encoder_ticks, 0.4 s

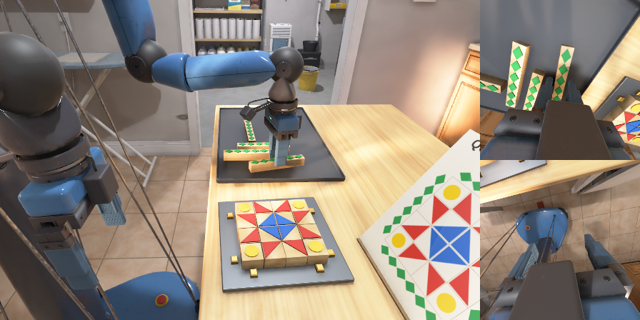R joints 10 -49 144 1 -89 -10, 171 -228 108, 10 0 -99, 0 -100 0, 94. L joints -14 5 94 0 -98 27, 457 123 35, 0 0 -100, 24 -97 0, 30. Torso joints 802. Base. Camera 348 -501 406, 2 85 -52, 100 -2 1
2166,1489,3686,2061,1035,1930,94,1891,2103,3114,2048,930,2360,30,802,0,0,2048

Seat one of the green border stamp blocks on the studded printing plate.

2166,1489,3686,2061,1034,1930,94,1891,2104,3113,2048,929,2360,8,802,0,0,2048
